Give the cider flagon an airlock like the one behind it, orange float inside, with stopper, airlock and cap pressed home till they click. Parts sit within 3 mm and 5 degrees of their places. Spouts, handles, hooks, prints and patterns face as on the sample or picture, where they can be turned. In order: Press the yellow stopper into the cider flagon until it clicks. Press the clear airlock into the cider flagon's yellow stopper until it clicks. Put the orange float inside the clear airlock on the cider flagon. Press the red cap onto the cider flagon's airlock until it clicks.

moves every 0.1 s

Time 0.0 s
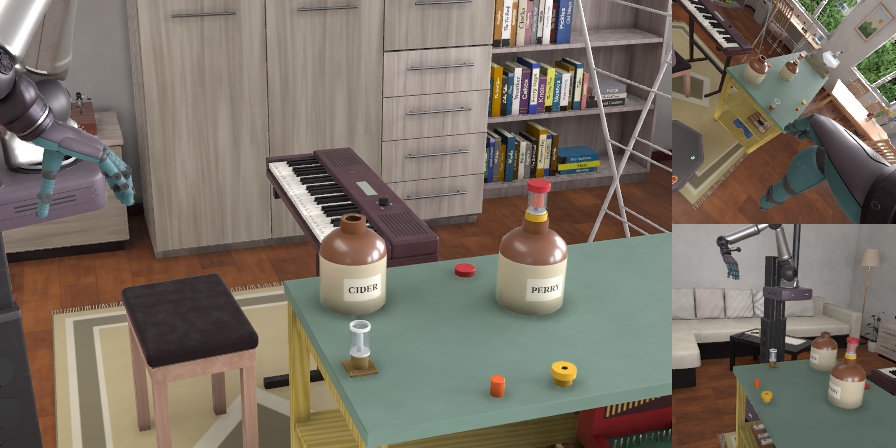C523 R407630572501600500585499552096t515488623i521606624m504606625r487607622l472604602e398544638

R501500503
hold
Ri501500500r500489501l500498501
Ri502500500m501500500r500458494l502476507
Ri502500500m502500500r502437467l506446496
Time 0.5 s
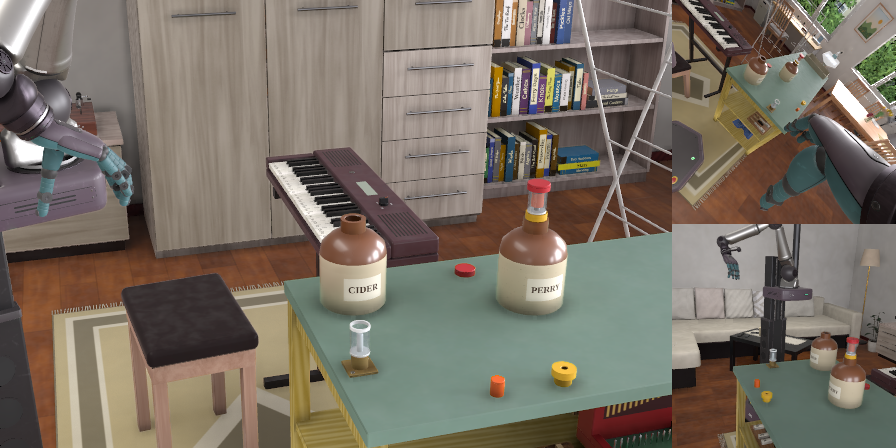C523 R407630572501600500585499552096t515488623i522605624m504606625r487590622l472597605e398544638

Rm502500500r503450447l507439468
Rr502477457l505462455
Rl501489465
Rl500500486
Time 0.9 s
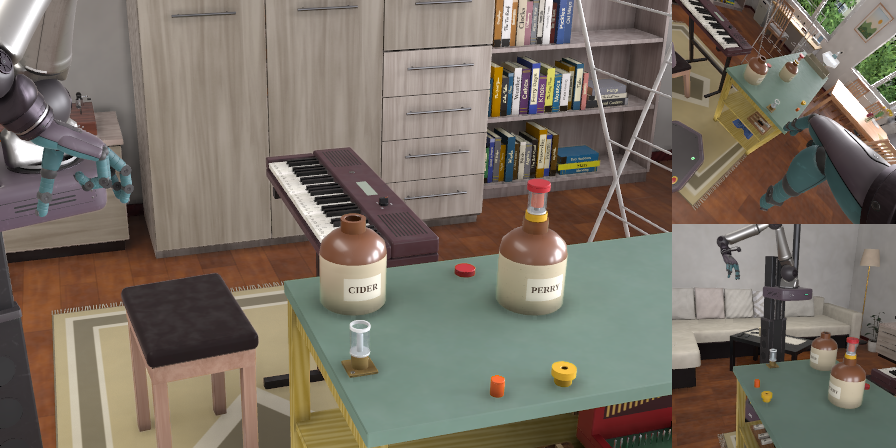C523 R407630572501600500585499552096t515488623i523606624m506606625r490539571l479538566e398544638

R501501502r500500498l500501494
Rr500500498 B502497500
Rr500500498 B509488500
Rr500500498 B517477500
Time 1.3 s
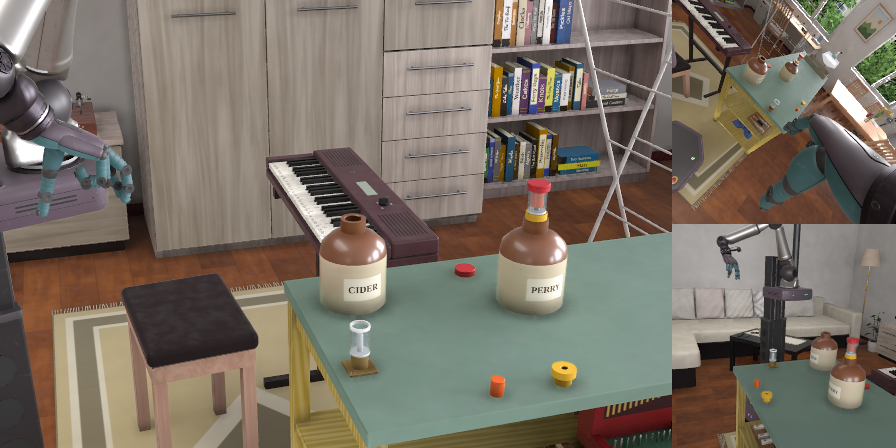C523 R408629572501600500586499552096t515488623i523606624m506606625r490539569l478539560e400544637

B525466500
Rr500500498 B532458501
Rr500501499 B539453504
Rr500501499 B540453504
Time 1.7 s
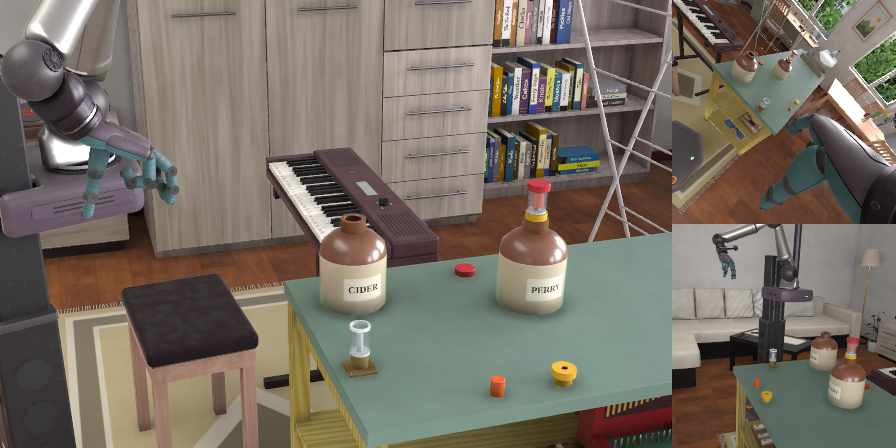C523 R429629565501600499586500552096t515488623i523606624m506606625r490540567l478539560e422546626

B535453499
B530456497
B527462497
B519473499
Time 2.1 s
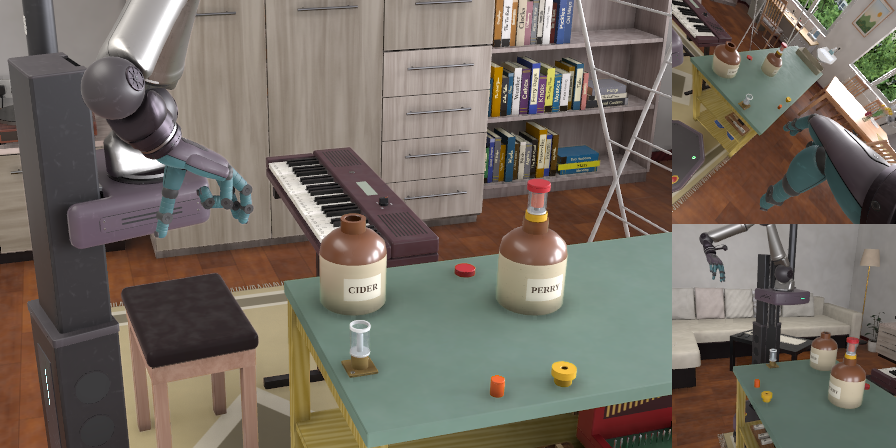C523 R454630554500600500585500552096t515488623i523606624m506606625r490540566l478539560e443545616

B510484499
hold
hold
hold
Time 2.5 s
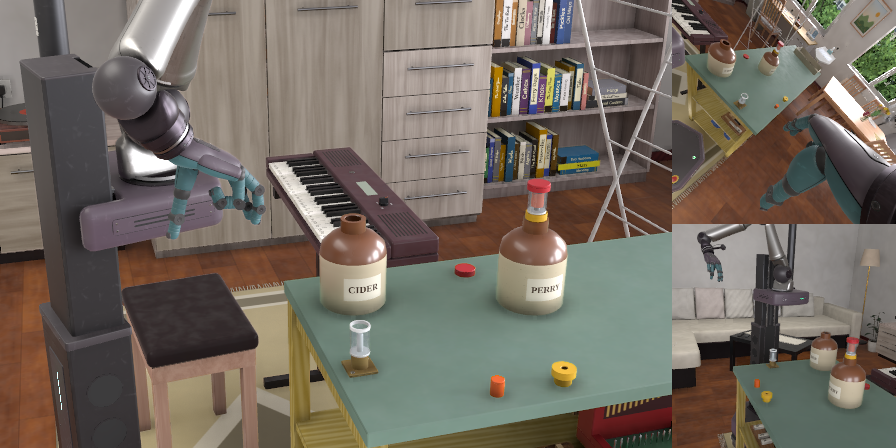C523 R456630552500600500586500552096t515488623i523606624m506606625r490540566l478539560e447545614

hold
hold
hold
hold
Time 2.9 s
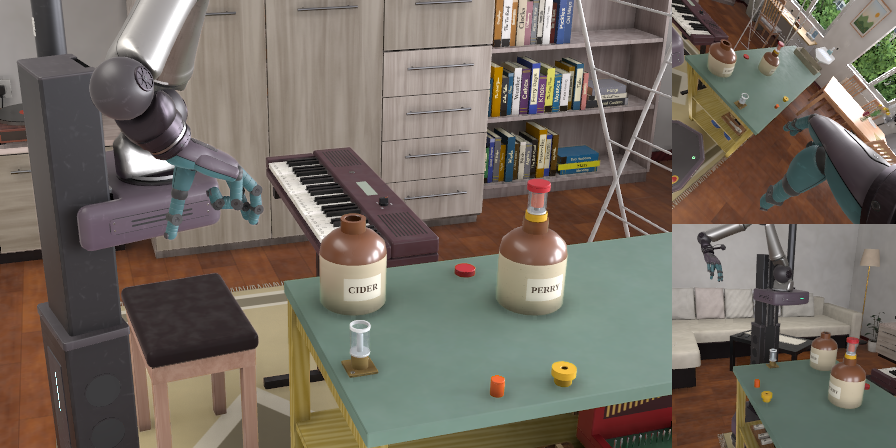C523 R456630552500600500586500552096t515488623i523606624m506606625r490540566l478539560e447545614

hold
Rt500501500i500499500m500499500
R503502503t500512501i500485501m500488500
R508503505500501500500
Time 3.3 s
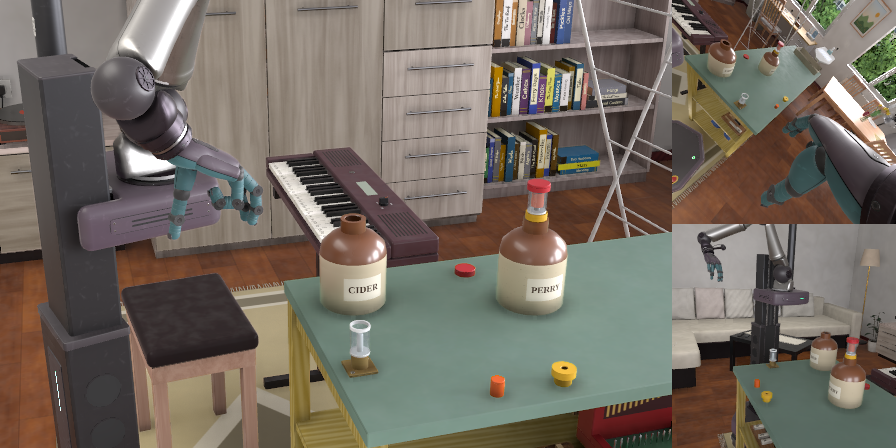C523 R457630552500600500586500552088t515495624i523596626m506599625r490540566l478539560e447545614

R517506509500502500500t500514501i501487500m500488500
R526510513500504500500t500511500i501490500m500488500
R536515518500505500500t500505500i500495500m500489500
R543519521500506500500t500505500i500496500m500495500
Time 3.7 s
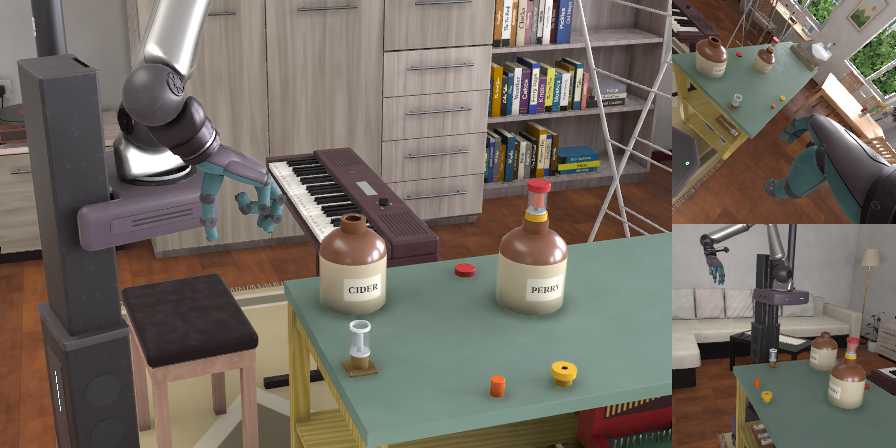C523 R467634557500600500588500547064t515506624i524585625m506585625r490540566l478539560e448544617

R548522524500506500500t500503500l501500499
R551525525500507500500t501513500i500494500m500496499r500500498l501500498
R552526525499507500500t500503500i500498500m500498500r500500499l500500499
R551526525499507500500t500511499i499494500m500493499r500500498l500500498e514501515
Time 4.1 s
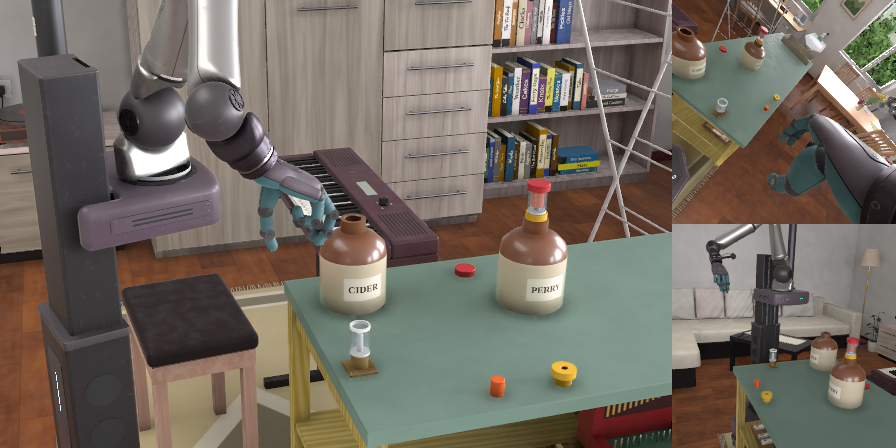C523 R486643566500600500592500540053t515514625i524581625m506582625r490540565l479539559e452544623

R551526525499507499500t499496500i500502500m500501500r500500501l500500501e516503514
R551527526500507499500t500496500i500503500
R552527525500507499500
R551527525500507500500
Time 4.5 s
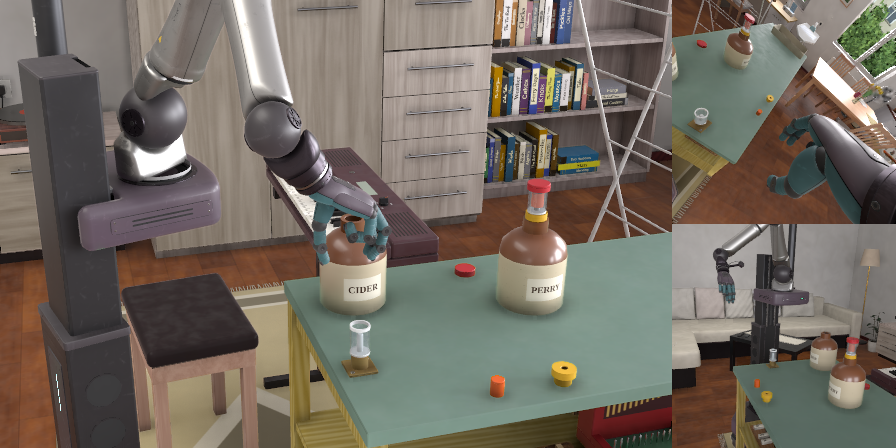C523 R505652575500600500595500531057t515511624i524583625m506583625r490540566l479539560e459546627

R551526525500507500500
R551526525499507499500
R551526525499507499500
R551527525499507499500
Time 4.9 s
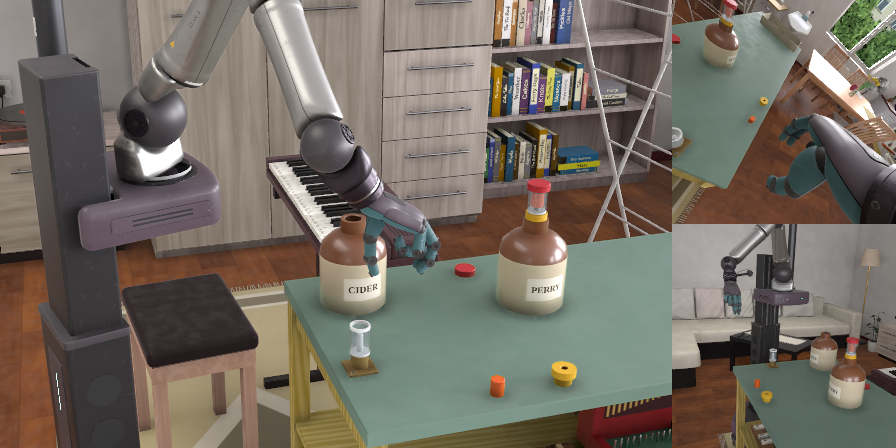C523 R525662584500600500597500522057t515511624i524583625m506583625r490540566l479539560e467550629

R551527525500507500500e526516512
R551526524500507499500e527518513
R551526525500507499500
R551526524500507499500
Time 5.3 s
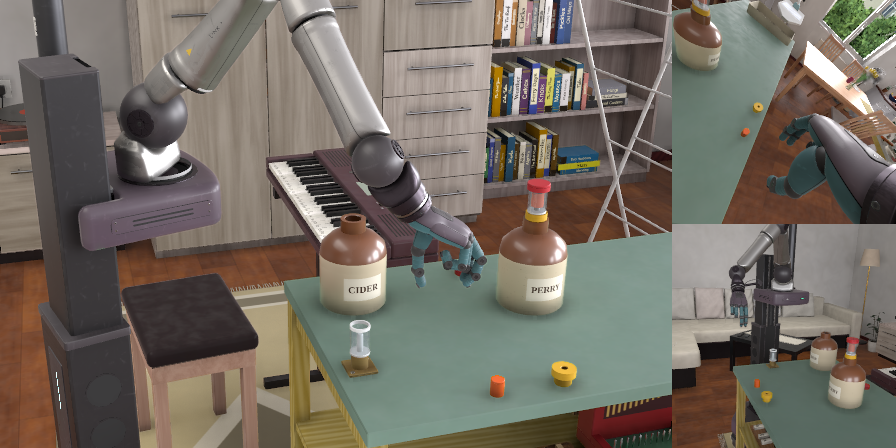C523 R544672593500600500599500514057t515511624i524583625m506583625r490540566l479539560e478557633

R551527525500507500500
R551526524499507500500
R551526525499507499500
R550526525499507499500
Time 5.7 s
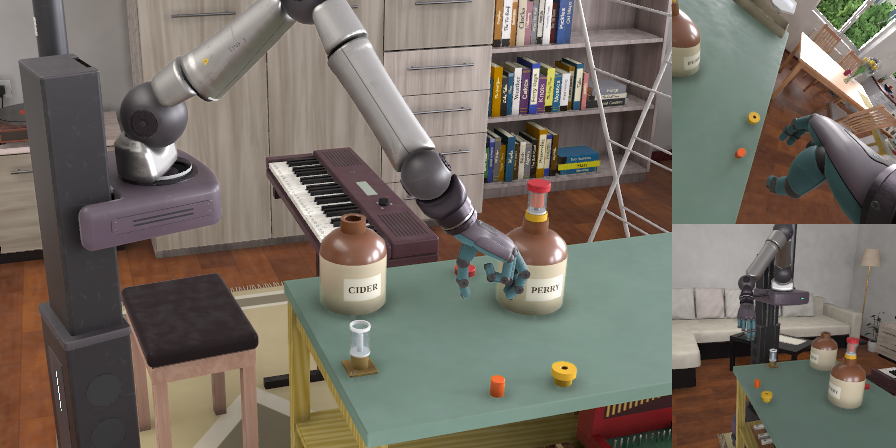C523 R563681602499600500600501505057t515511624i524583625m506583625r490540566l479539560e488567638

R550527524500507499500
R550528524500507499500e526538523
R549531523500507499500
R547534523499507499500
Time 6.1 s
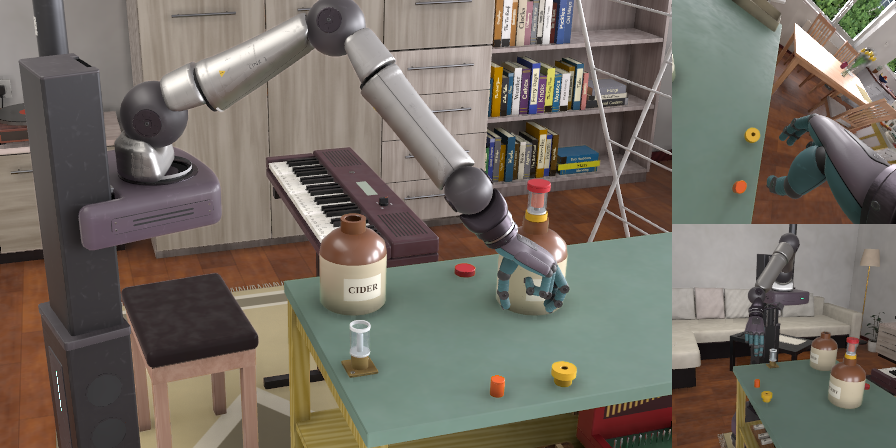C523 R582692611499600501600501496057t515511624i524583625m506583625r490540566l479539560e498582645

R544537520499508499500
R540540519500508499500
R534543516500508499500
R527544512500507500500
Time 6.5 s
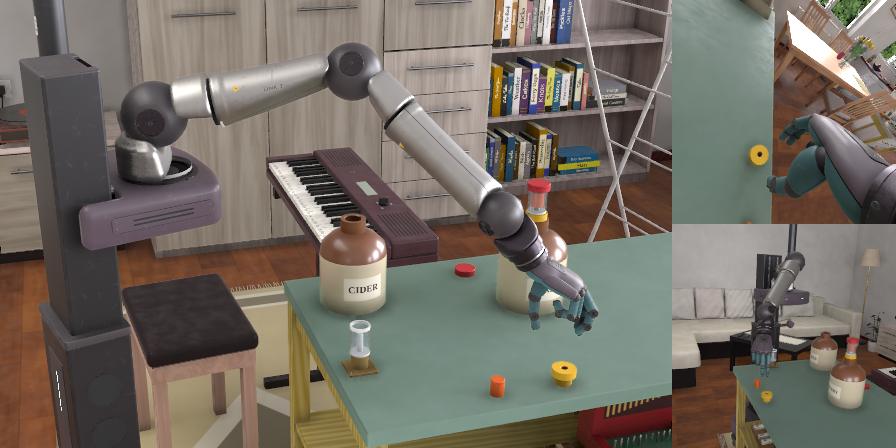C523 R597707618500600501599500486057t515511624i524583625m506583625r490540566l479539560e505603652

R518540508499506500500
R511534505499505499500
R505524502
R501515501500502499500
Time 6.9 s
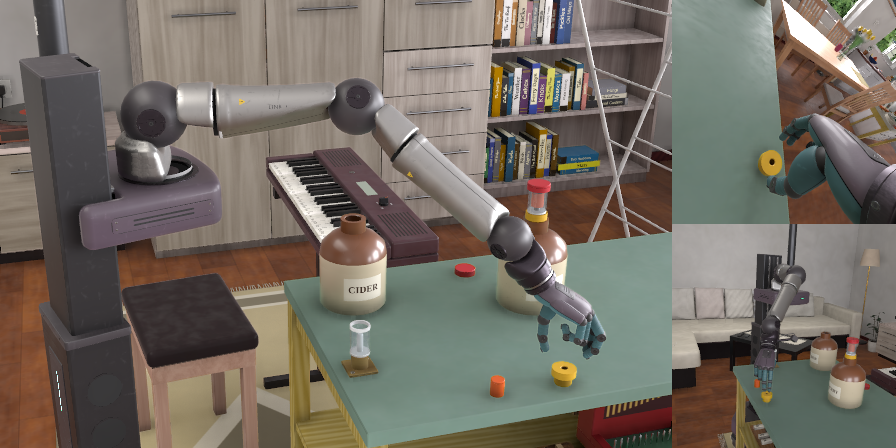C523 R601719620500600500598500480057t515511624i524583625m506583625r490540566l479539560e507619654

R499507499
hold
hold
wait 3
R498500500
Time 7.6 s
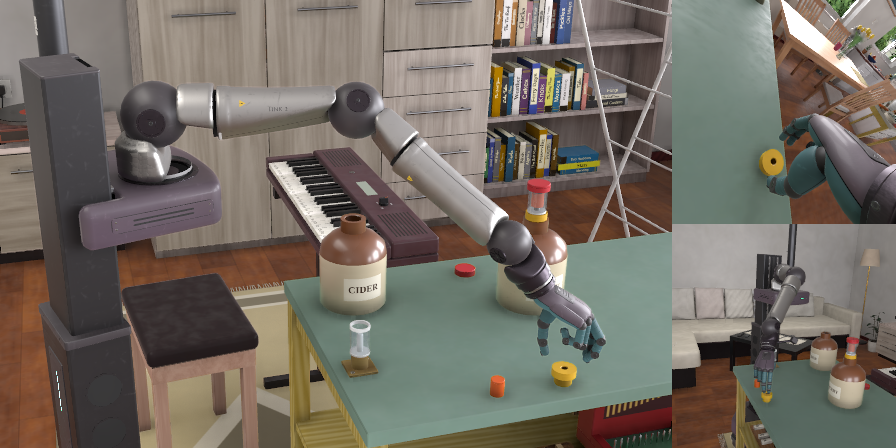C523 R601720620500600500598500480057t515511624i524583625m506583625r490540566l479539560e507620654

hold
hold
hold
R499508499t500504500i500499500m500499500
R499517497t500511499i500495500m500496500r500500498l500500498
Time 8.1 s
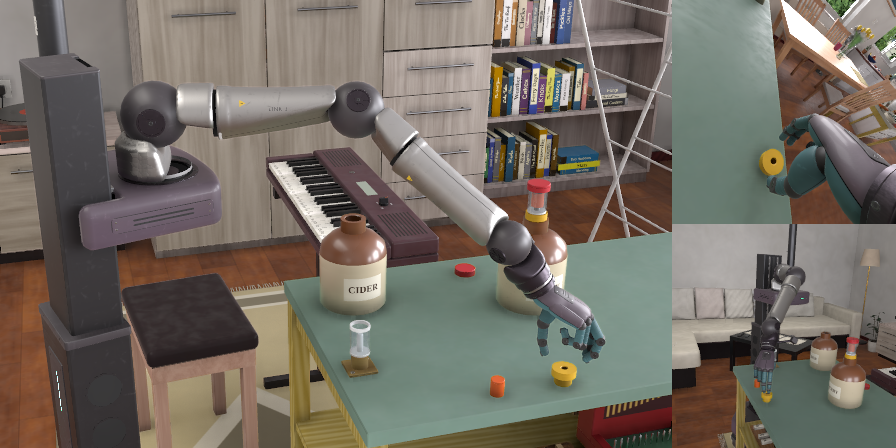C523 R601720620500600500598500480057t515511624i524583625m506583625r490540566l479539560e507621654

R499522497t500504500i500498500m500498500r500500499l501500500e500520498
R498520497t500511499i500494500m500494500r500500498l500500498
R499513499t500495500i500501500m500500501r500500501l500500501
Ri500501500l500500501
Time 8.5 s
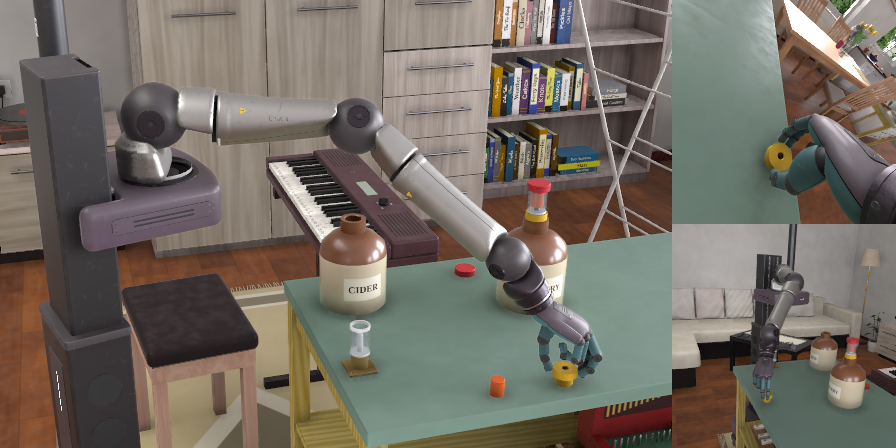C523 R601727619500600500598500480043t515520624i524578625m506578625r490540565l478539558e507628653

Rm500502500
Rt500504500i500495500m500494499
Rt500505500i500495500m500494499
Rt500505500i500495500m500495500
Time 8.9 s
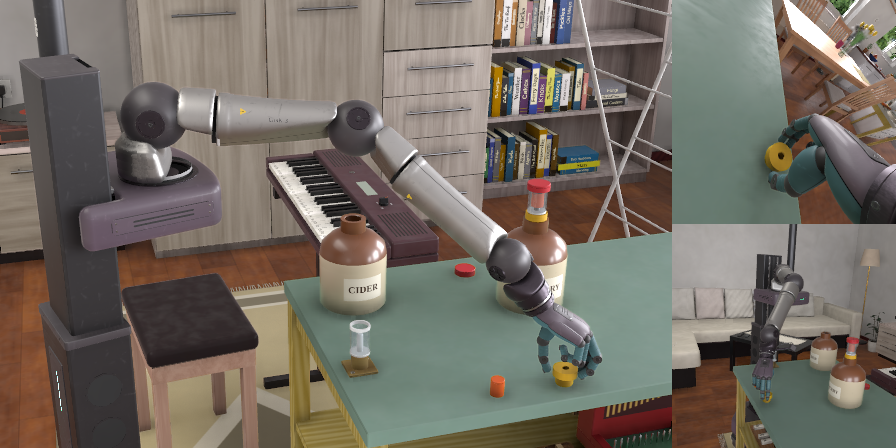C523 R601728618500600500598500480043t515518624i524576625m506576625r490540566l479539560e507628652

Rt500504500i500495500m500496500
Rt500504500i500497500m500499500
Rt501517497i499492499m500493498r500501498l500500498
Rt502529492i499486497m500488496r500500497l501500497
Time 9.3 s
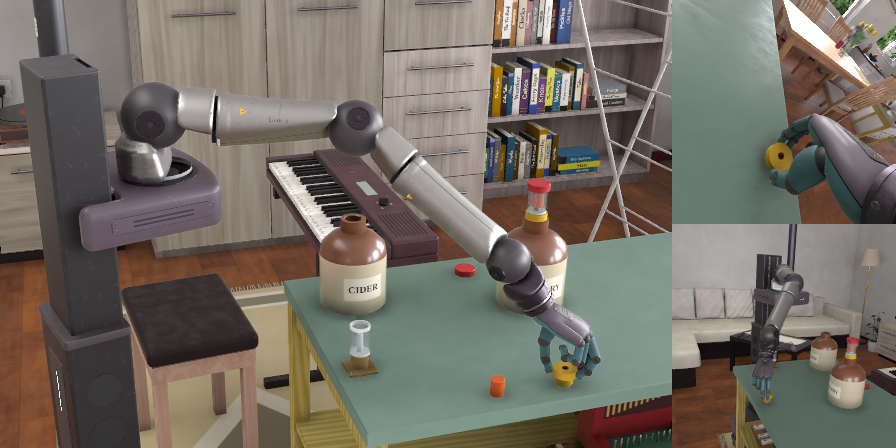C523 R601728618500600500598500480036t515522624i524574626m506573625r490540565l478539559e507628652

Rt502527492
Rt502523494i498485497m500487497r500500497l501501497
Rt502519496i498488498m500490498r500500497
Rt502515497i499490498m500492498l500500498
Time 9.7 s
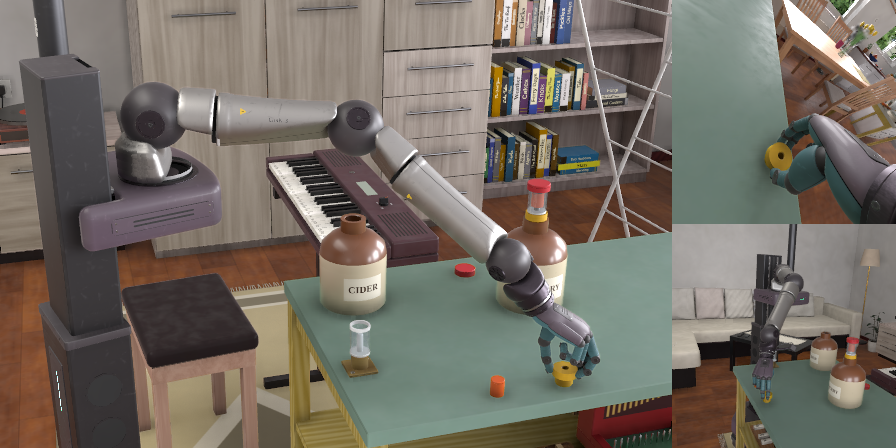C523 R601728618500600500598500480036t515522624i524573626m506572625r490540561l479540555e507628652

Rt501511498i499493499m500494499r500500497l500500498
Rt501513497i499492498m500494498l500500498
R498496501t502525493i498486497m499488496r500501498l500501498
R498490501500501500500t504538485i498480494m499482493
R498478502500502500500t504539485i498480494r500501498l500501499
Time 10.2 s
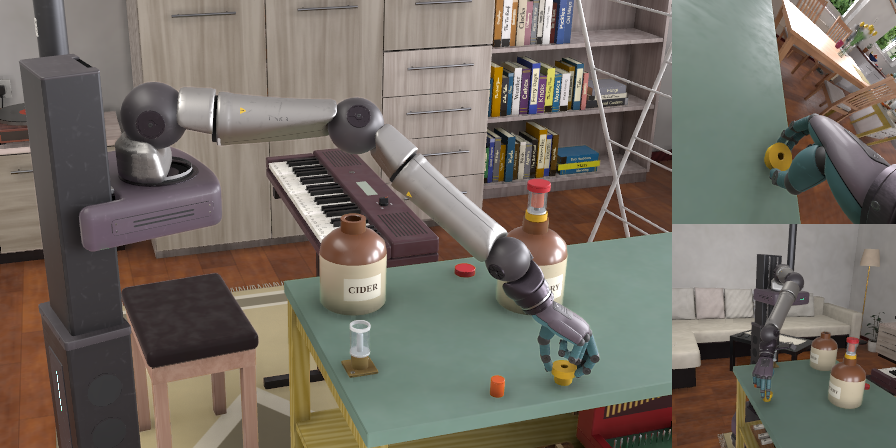C523 R601726619500600500598500479035t515522624i524573625m506571625r490541558l478541553e507627653

R496467503500504500500t504539485i498478494m500481493l500501499
R492455506500505500500r500501498l500501499
R487448510500507500500
R481445516500508500500
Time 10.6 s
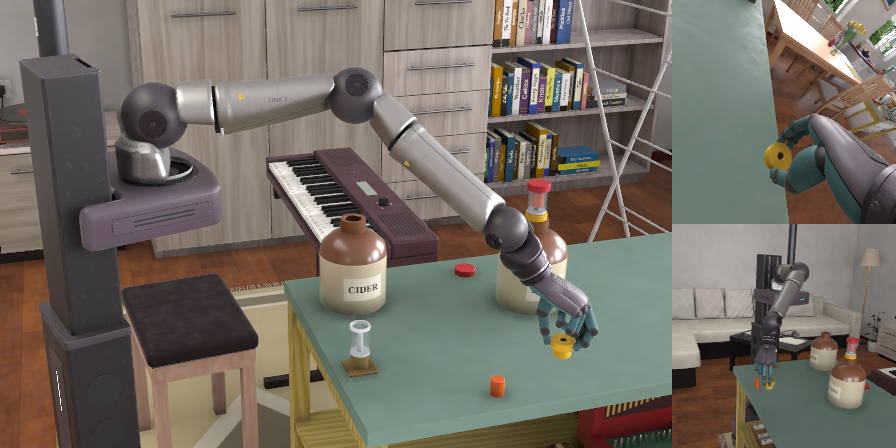C523 R599712621500600500596500473034t515522624i525572625m506571625r490542556l478542551e506613660

R474447521500509500500r499501499e482449545
R467452528500509501500
R461458532500509501500
R456466536500508501500
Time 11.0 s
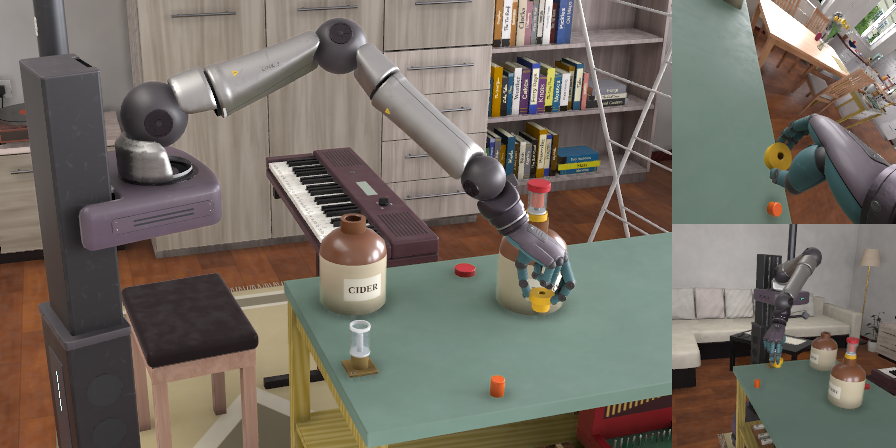C523 R588693630500600500593500463034t515522624i525572625m506571625r490543556l478542551e498594676

R453474538499508500500
R451480541499508500500e459475554
R450485542500508500500e456483555
R450487542500507501500
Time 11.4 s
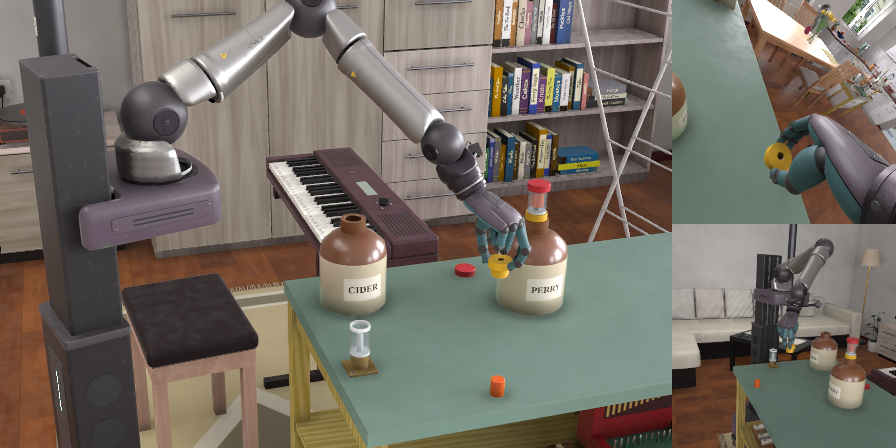C523 R571685645501600500588499453034t515522624i525572625m506571625r490543556l478542551e484583694

R449489542500507501500
R449489542500507501500
R449489542500507500500
R450489542500507500500t505539484r500501500e434512550
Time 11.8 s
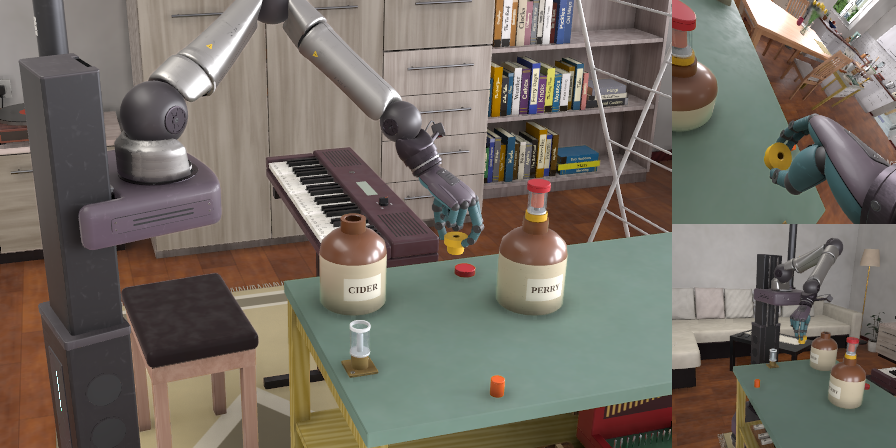C523 R552680660500600500584500446034t515522624i525572625m506571625r490543556l478542551e465581712

R450490542500507500500
R450490542500507501500
R450489542500508501500
R451490541500508501500
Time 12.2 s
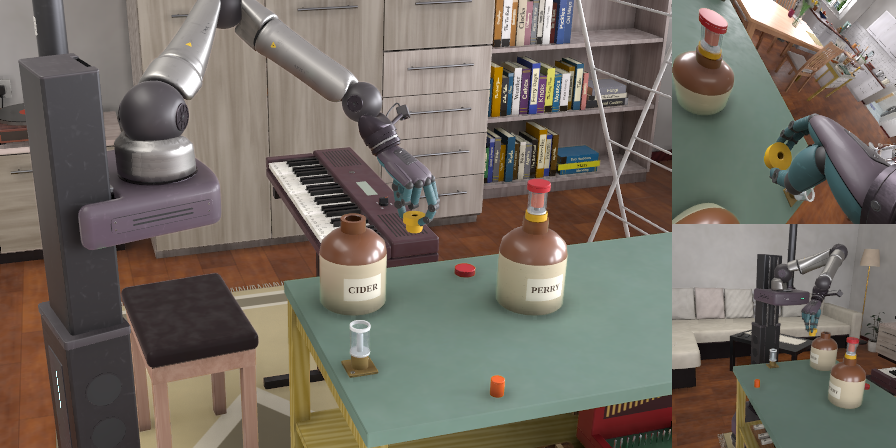C523 R534676676500600500578500438034t516523624i525572626m506571625r490543556l478542551e439587727

R451491541499507500500e424525519
R453493540500507500500e428525512
R455495537500506500500
R463498531500505501500
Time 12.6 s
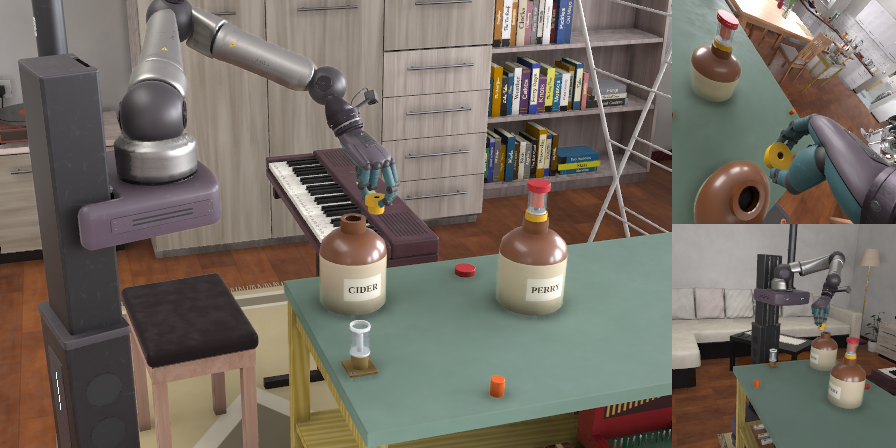C523 R516673691501600500572500431034t516523624i525572626m506571625r490543556l478542551e413596732

R471502524500504501500
R481504516500503501500
R488504509
R494503504
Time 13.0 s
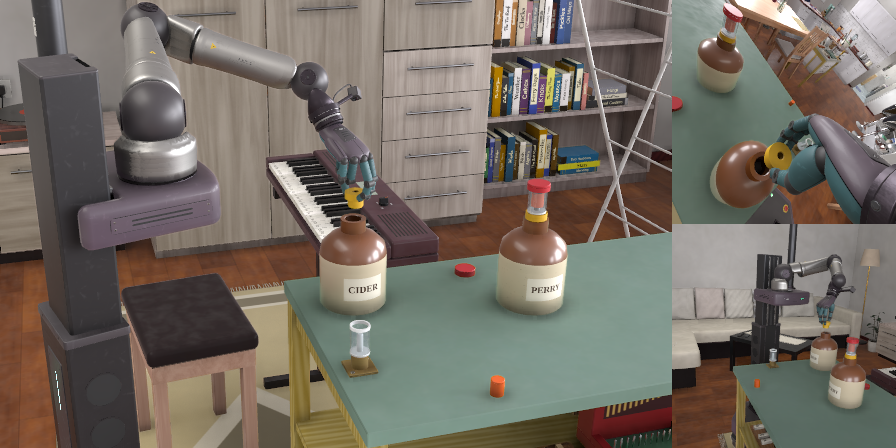C523 R508674699500600500570500428034t516523624i525572626m506571625r490543556l478542551e402600731

hold
hold
Rt506539484i496478493
hold
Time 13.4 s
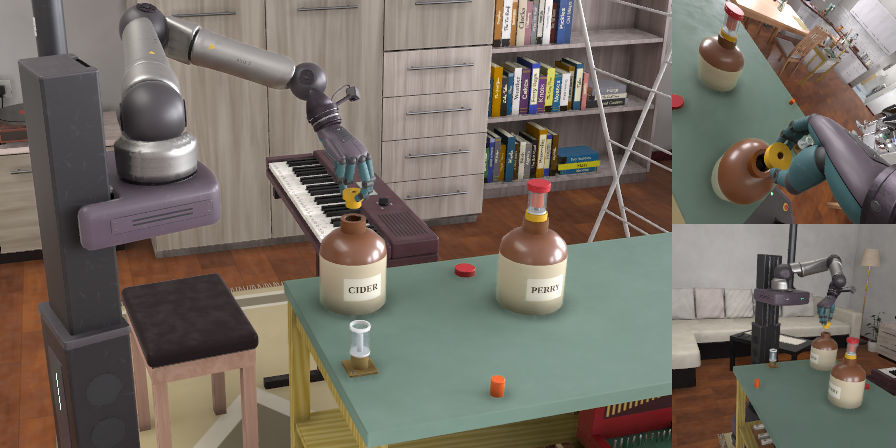C523 R507674699500600500570500428034t516523624i525572626m506571625r490543556l478542551e402600731

hold
hold
R501501498t502539484m500483493
R501501497
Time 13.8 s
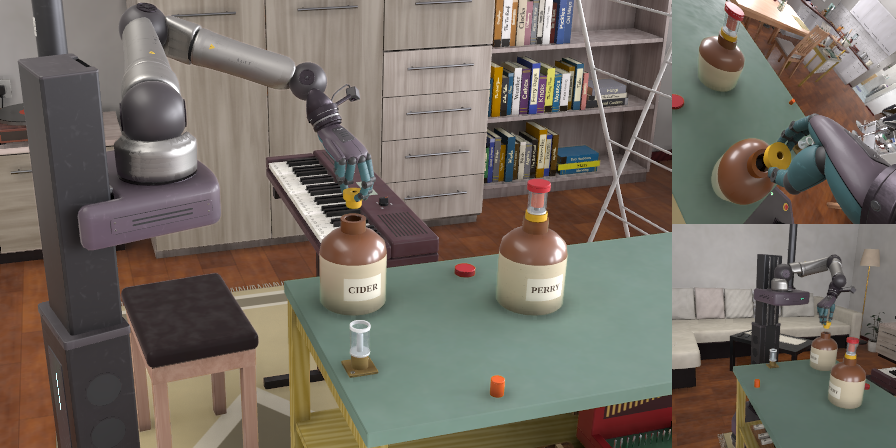C523 R507674699500600500570500428034t519522624i524573626m506570625r490543556l478542551e402600731

hold
R500501498
hold
hold
R499510499t501539485m499483494
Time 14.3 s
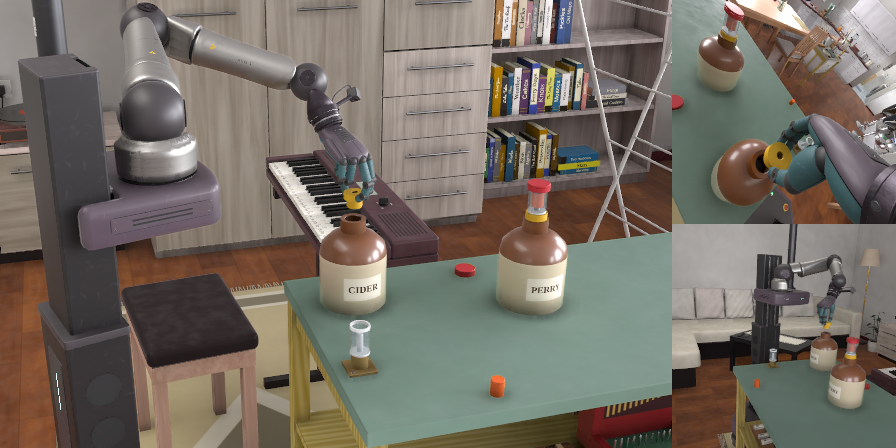C523 R507674699500600500570500428034t518522624i524573625m507570625r490543556l478542551e402600731

R498518499
R498522499e499512503
R499521499
R499520499
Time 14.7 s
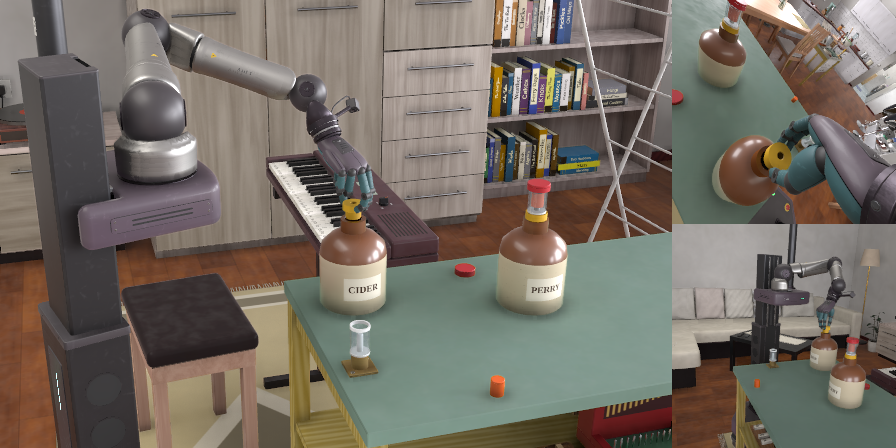C523 R507681699500600500570500428034t517522624i524573625m506571625r490543556l478542551e403604732

R500517499
R500511499
R500505498t501539484
R499503498
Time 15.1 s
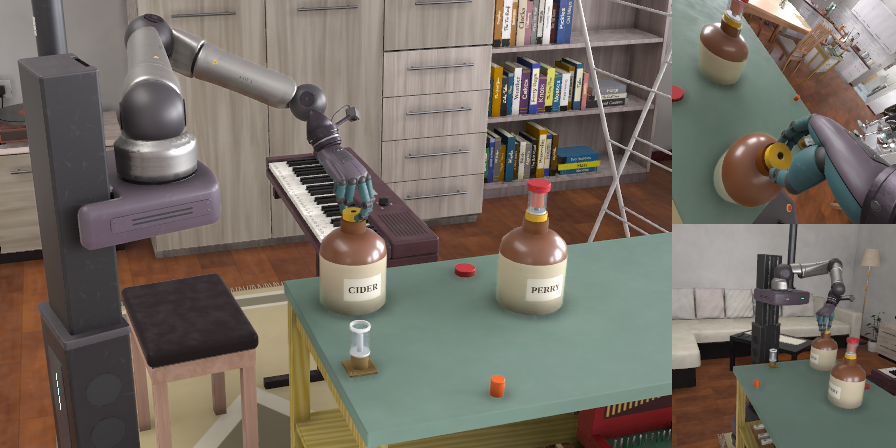C523 R507685699500600500570500428034t516522624i524572625m506571625r490543556l478542551e404606733

hold
hold
R499502498t501521495i499489498m500491498
R499501498t501500500i500500501m500499500
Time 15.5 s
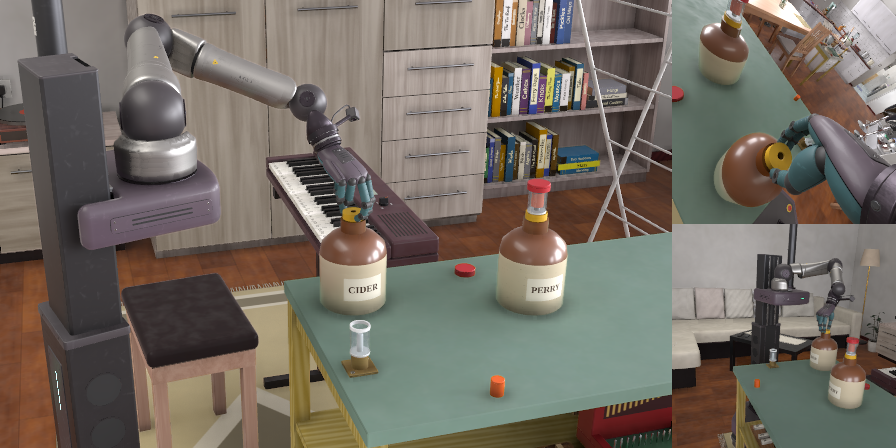C523 R507685699500600500570500428035t515522624i524572625m506571625r490543556l478542551e404606733

R499500498t500498500i500502500m500502500
Rt500496500i500504500m500504500
R499499499t500492499i500508499m500508499r500499502l500499501
R499498499t499493500m500507500r500500504l501498505
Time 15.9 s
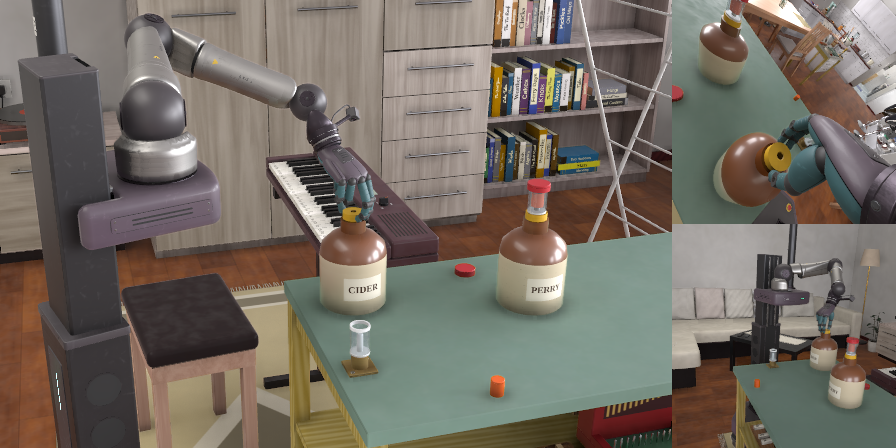C523 R507685699500600500570500428045t516517624i524577626m506576625r490543556l478542552e404606733

R500495499t499497500i500501500m500503500r500499504l500499503
R500493499t499508500i500493500m500494500r500498508l501498507
R501492499t500514500i500488500m500488500
R502493500t500513500i500488500m500488500
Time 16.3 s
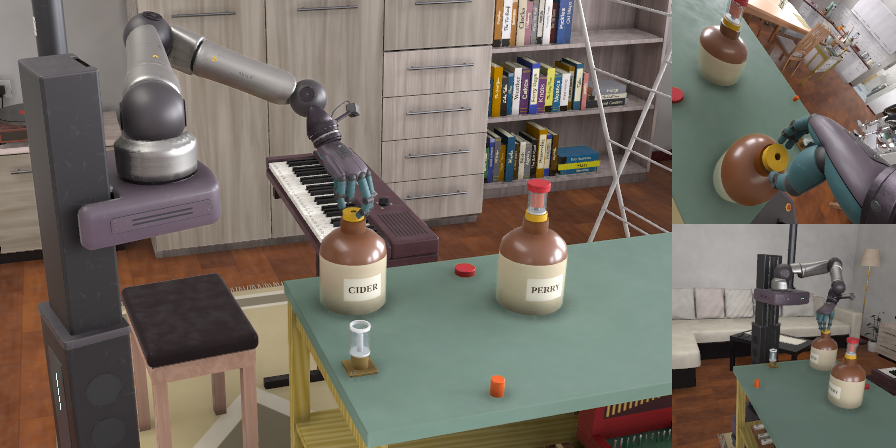C523 R507682699500600500570500428039t515520624i524574625m506573625r490541565l479539559e403604733

R501496500t500502500i499498500m500499500
Rt501513497i499493499m500494498r500500499l500501498
Rt503527491i498486496m499486495r500500497l501500497
R500501499t504536485i498480494m499481493l501500497
